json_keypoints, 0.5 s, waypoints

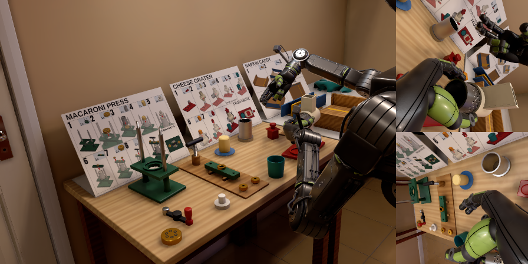R 586 -177 229, -38 91 -15, 65 14 -75, 76, tips 15 1 125, 24 93 126, 6 92 125, -10 40 66, -21 39 60. L 464 -203 135, 15 -99 4, -93 -12 34, 64, tips 16 -8 124, 24 -86 125, 6 -88 125, -10 -42 57, -22 -41 52. Base. Camera -205 918 611, 69 -62 -36, -69 -72 -8
{"right": {"points": [631.2, -287.0, 247.7, 554.5, -184.3, 265.2, 617.2, -170.5, 193.4], "thumb": [14.8, 1.3, 124.6], "index": [23.8, 92.7, 125.8], "middle": [6.3, 92.4, 125.5], "ring": [-9.8, 40.3, 65.8], "little": [-21.4, 38.8, 59.7]}, "left": {"points": [446.0, -84.1, 129.9, 424.5, -207.8, 149.1, 502.5, -197.5, 120.4], "thumb": [15.7, -7.8, 124.0], "index": [24.0, -85.7, 125.4], "middle": [6.0, -87.6, 125.4], "ring": [-9.9, -42.4, 56.9], "little": [-21.9, -40.9, 52.4]}, "base": [0.0, 0.0, 0.000]}

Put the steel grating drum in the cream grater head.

{"right": {"points": [631.3, -286.8, 247.6, 554.7, -184.1, 265.1, 617.2, -170.3, 193.4], "thumb": [14.8, 1.5, 124.6], "index": [23.8, 93.0, 125.8], "middle": [6.3, 93.0, 125.5], "ring": [-9.8, 40.4, 65.7], "little": [-21.0, 39.1, 59.8]}, "left": {"points": [447.2, -95.2, 130.6, 415.0, -220.4, 153.8, 514.4, -207.3, 117.0], "thumb": [14.8, 4.9, 124.2], "index": [24.0, -98.1, 125.4], "middle": [6.0, -97.3, 125.5], "ring": [-9.9, -41.8, 64.2], "little": [-21.0, -38.6, 57.8]}}
